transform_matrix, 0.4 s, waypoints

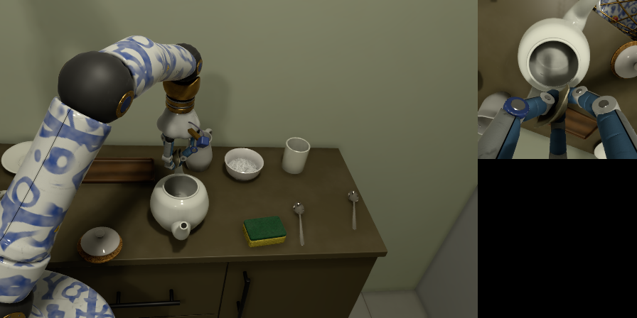R 349 407 181, -1 0 -100, -100 1 1, 4, tips 0 -4 146, 9 8 148, -11 8 147. Camera 263 -436 891, 21 75 -63, 98 -16 13
matrix: -0.013 -1.000 -0.008 0.349 -1.000 0.013 0.001 0.407 -0.001 0.008 -1.000 0.181; gripper: 0.004; thumb: 0.000 -0.004 0.146; index: 0.009 0.008 0.148; middle: -0.011 0.008 0.147

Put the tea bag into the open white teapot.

matrix: -0.013 -1.000 -0.007 0.363 -1.000 0.013 -0.004 0.392 0.004 0.007 -1.000 0.163; gripper: 0.010; thumb: 0.000 0.013 0.136; index: -0.013 -0.008 0.131; middle: 0.010 -0.007 0.132
